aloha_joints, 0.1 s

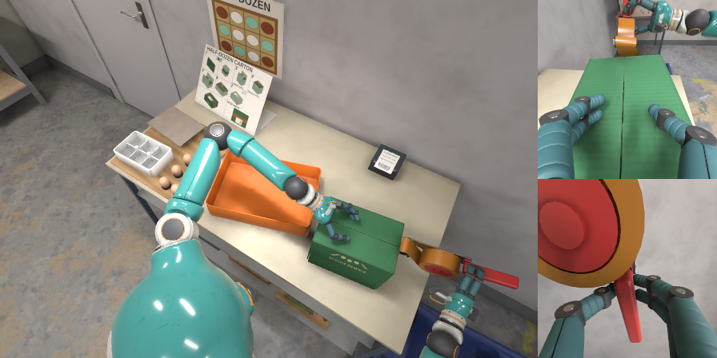R joints 66 60 -32 79 35 1 27, 777 -269 237, 90 41 11, -15 6 99, 16, tips 0 -18 144, 12 14 145, -12 16 145. L joints 120 72 -90 118 -113 27 -56, 567 23 211, 52 -65 -55, -82 -56 -11, 60, tips 0 38 145, 12 -38 146, -12 -42 146. Torso joints 405. Base. Camera 130 -216 1117, 28 49 -83, 87 -50 -1
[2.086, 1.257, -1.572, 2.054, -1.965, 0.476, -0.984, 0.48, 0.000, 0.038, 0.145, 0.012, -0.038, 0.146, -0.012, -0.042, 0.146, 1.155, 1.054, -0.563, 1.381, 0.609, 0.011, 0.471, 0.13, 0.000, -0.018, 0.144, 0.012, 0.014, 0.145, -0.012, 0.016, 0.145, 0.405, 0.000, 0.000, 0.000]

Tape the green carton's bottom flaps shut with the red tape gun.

[2.078, 1.242, -1.577, 2.043, -1.977, 0.485, -0.976, 0.53, 0.000, 0.043, 0.146, 0.012, -0.043, 0.147, -0.012, -0.043, 0.147, 1.226, 1.115, -0.627, 1.395, 0.631, -0.002, 0.496, 0.01, 0.000, 0.008, 0.130, 0.012, 0.001, 0.140, -0.012, -0.001, 0.138, 0.405, 0.000, 0.000, 0.000]
